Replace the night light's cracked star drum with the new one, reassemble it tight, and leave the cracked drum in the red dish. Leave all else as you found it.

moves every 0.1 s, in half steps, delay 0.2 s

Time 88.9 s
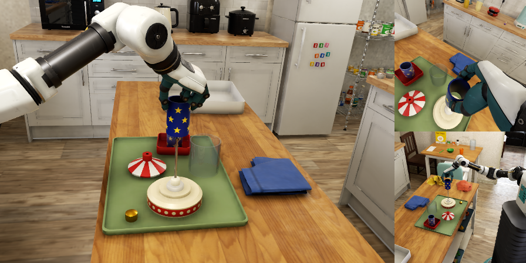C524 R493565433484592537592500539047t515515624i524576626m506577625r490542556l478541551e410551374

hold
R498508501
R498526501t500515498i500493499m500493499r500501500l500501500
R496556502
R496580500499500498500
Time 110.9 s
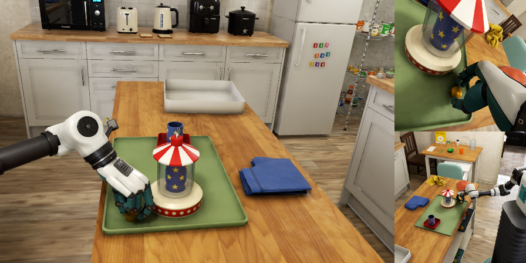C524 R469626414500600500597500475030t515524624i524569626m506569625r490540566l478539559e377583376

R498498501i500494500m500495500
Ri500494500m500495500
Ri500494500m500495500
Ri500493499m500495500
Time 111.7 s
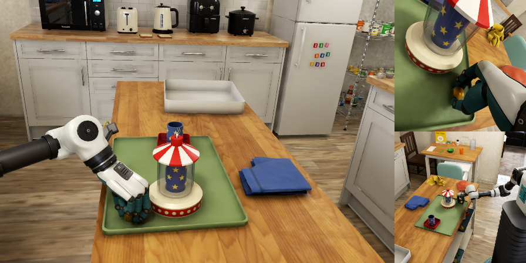C524 R469627414500600500597500475023t515521624i525558626m506560625r490540566l478539559e376584377

Rt502512497m500495498l501501497
Rt502511498r500500497
R501492502t501512498i499493498m499495498r500500497l501501497
R501482502
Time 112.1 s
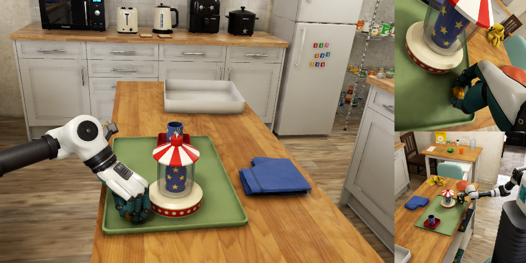C524 R469627414500600500597500475020t515524624i524559626m506559625r490540563l479539557e376584377

R501460502t501513497m500494498r500500497l500500498
R501438502r500501497l500500498
R502418506498494501500t502514497i498492497l500500498
R507398510498488501500t502515497m499493497r500501497l500501498
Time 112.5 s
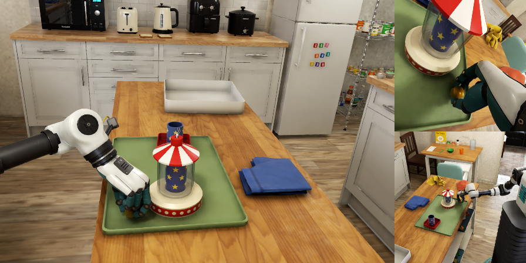C524 R469622414500600500597500475020t515524624i525559626m506559625r490540560l479540554e377583375

R513388516500478500500
R522386521500466500500r500501498l500501499
R531392528500454500500
R536404534500446500500
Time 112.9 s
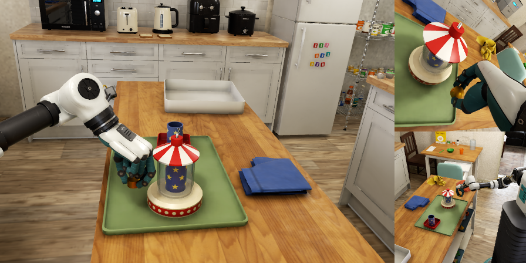C524 R471602416500600500599500487020t515524624i524558626m506559625r490541557l478541552e385572367

R541418539500438500500r500501499l500501499
R543434540500434500500
R545452539502434499500
R546466541502434499500
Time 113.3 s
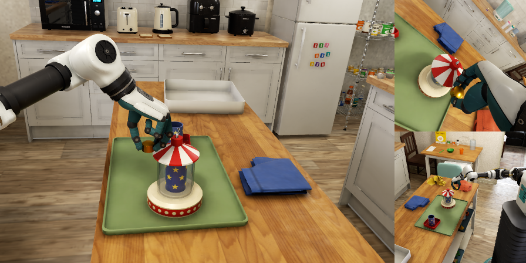C524 R479584422500600499596500527020t515524624i524558626m506559625r490542556l478542551e397555361

R543478540500436500500
R540486537500440500500
R530494531499450498500
R519500520499466498500
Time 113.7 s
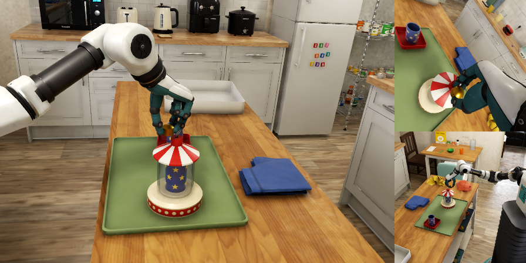C524 R489578430499600500573500568020t515524624i524559626m506559625r490542556l478542551e406558375

R508502509499482498500
hold
R496496500
R496496500500500500500
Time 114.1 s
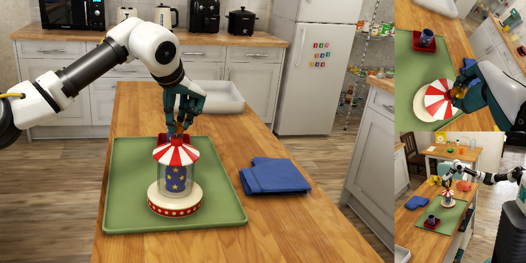C524 R493578434500600500557500582020t515524624i524559626m506559625r490542556l478542551e411559387

hold
hold
hold
hold
R495494498
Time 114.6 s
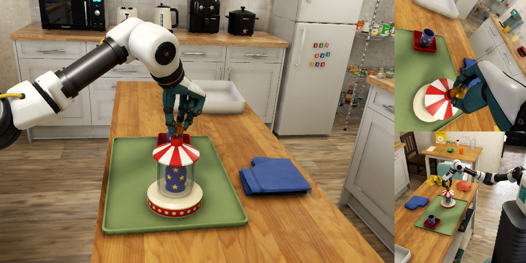C524 R493578434500600500557500582020t515524624i524559626m506559625r490542556l478542551e411559387

hold
hold
R496496502
hold
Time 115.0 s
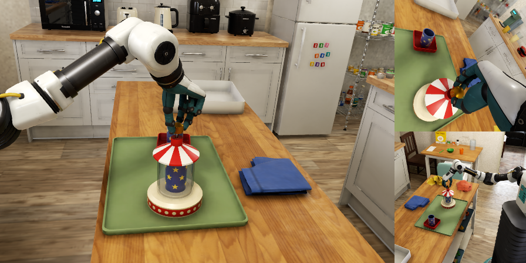C524 R493578434500600500557500582020t515524624i524559626m506559625r490542556l478542551e411558386

hold
R496496502t501515496
R497498503500498500500
R499502503
R498506501
R497506499
R496506500
